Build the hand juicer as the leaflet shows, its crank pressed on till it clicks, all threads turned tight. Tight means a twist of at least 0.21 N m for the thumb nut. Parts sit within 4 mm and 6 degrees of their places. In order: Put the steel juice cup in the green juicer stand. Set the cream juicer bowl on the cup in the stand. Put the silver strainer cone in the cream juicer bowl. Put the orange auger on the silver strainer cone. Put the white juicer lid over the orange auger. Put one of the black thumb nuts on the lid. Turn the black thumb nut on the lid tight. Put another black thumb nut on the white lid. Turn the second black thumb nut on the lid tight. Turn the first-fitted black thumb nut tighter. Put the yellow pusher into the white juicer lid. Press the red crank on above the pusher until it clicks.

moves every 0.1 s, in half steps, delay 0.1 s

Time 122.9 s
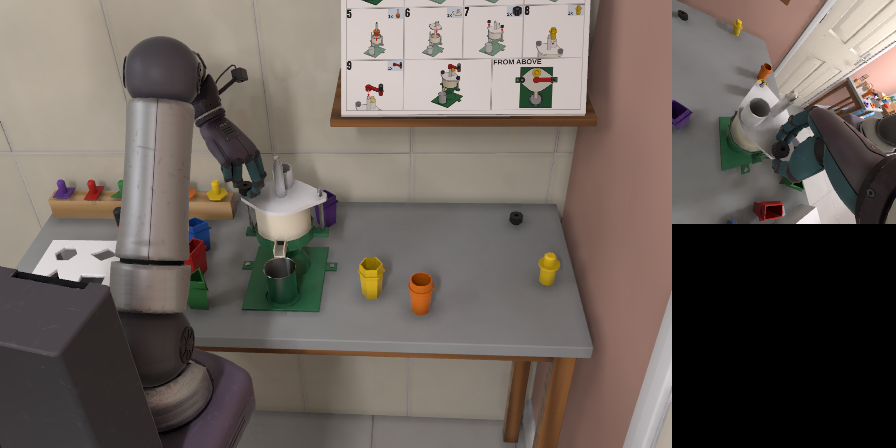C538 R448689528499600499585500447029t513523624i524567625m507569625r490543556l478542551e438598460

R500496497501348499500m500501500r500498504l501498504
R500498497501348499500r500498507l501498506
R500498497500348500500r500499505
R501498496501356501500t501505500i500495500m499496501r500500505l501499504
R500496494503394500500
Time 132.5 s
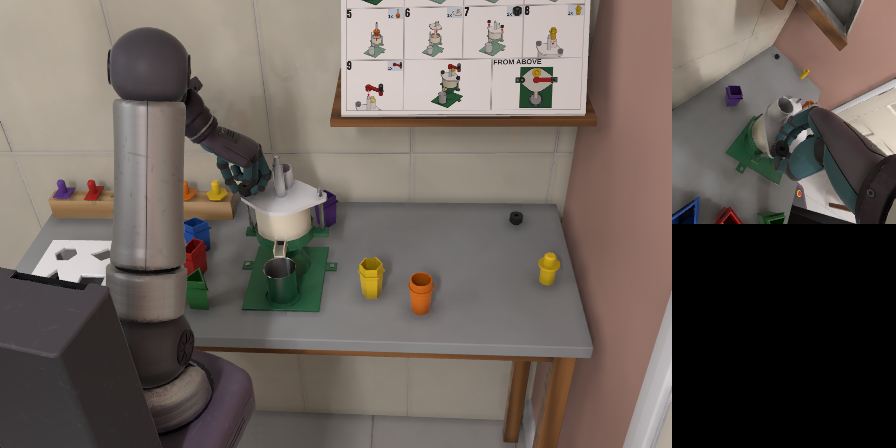C538 R448689528499600500597501476021t513528624i524563625m506564625r490540562l479540556e438595456

R501498496499652499500t505514496m500494498r500500497l501501498
R503498497499654499500t505514497i499493498l500500498
R503498497497628500500r500501497l500500498
R503498497497584500500
Rr500501498l500501498
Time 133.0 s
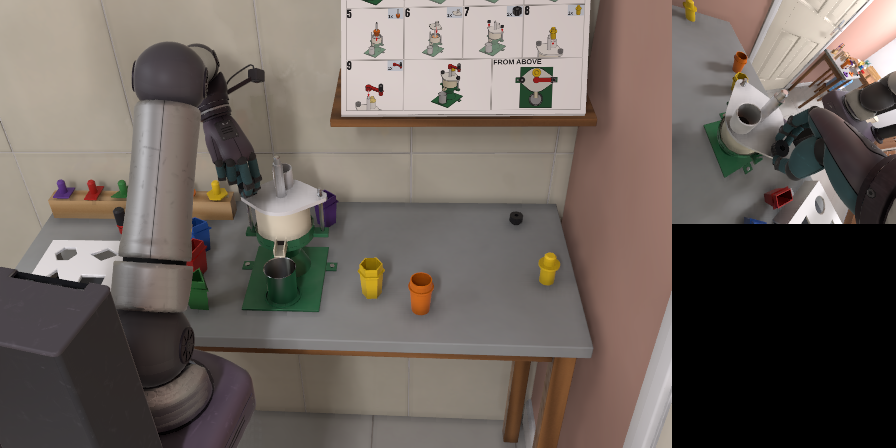C538 R448689528500600500543500410020t514528624i524563625m506564625r490541558l479540553e440605469

R503498497
hold
Rr499501499l500501499
Rt503511498i499495499m500496499r500501499
Rt501504500i500498500m500499500
R503498497500492500500t500499500i500501500m500501500r500499501l500499501
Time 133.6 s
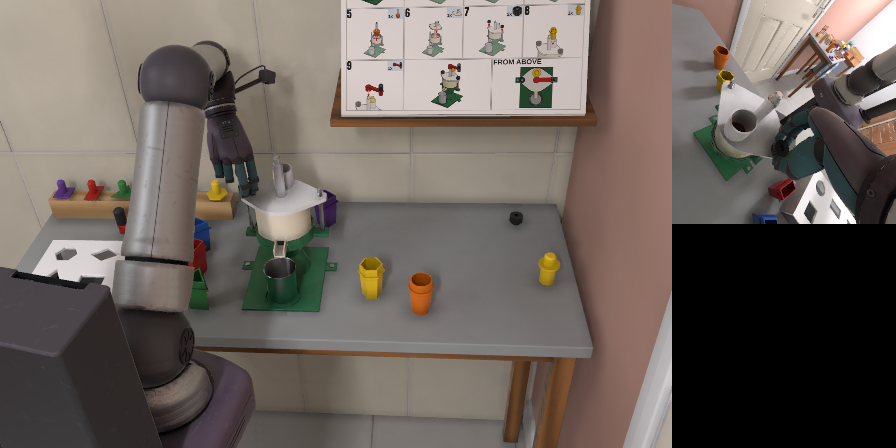C538 R448689528500600499533499406021t514527624i525564625m506564625r490542556l478542551e441607471

R503500497501452501500t500497500i500503500m500503500r500499501
R501500499501408501500e478464464
R500498497501372501500i500503500
R500498497500356500500
R500496497501350499500t501500500i500502500m500501500r500500503l500500502
